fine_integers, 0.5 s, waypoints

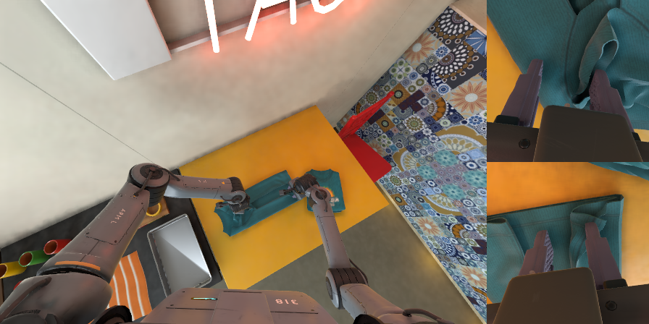R 369 -253 824, 0 0 -100, -88 -48 0, 36. L 299 22 835, 7 0 -100, -100 3 -7, 50. Base. Camera 212 2 1767, 31 1 -95, 3 -100 0
36855,-25304,82435,26979,-16042,57,3587,29931,2186,83501,-21573,22164,-807,5046,0,0,0

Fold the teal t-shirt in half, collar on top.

38335,-24513,82442,26981,-16049,61,3187,32656,2503,83455,-21568,22157,-818,5046,1,27,-5
